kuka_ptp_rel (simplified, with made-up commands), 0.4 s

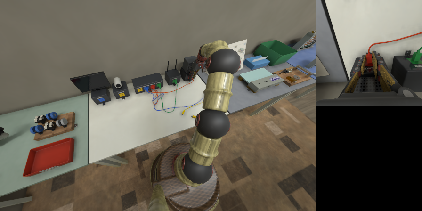R joints 26 38 11 69 5 56 -35, 716 -305 60, 13 2 -99, -12 99 1, 22. Torso joints 68. Base. Camera 46 172 747, 53 -12 -84, -22 -98 0

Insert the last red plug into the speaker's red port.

PTP_REL {A1 0.24, A2 -0.63, A3 0.24, A4 0.71, A5 0.08, A6 -0.36, A7 -0.31}
GRIP(21.9)
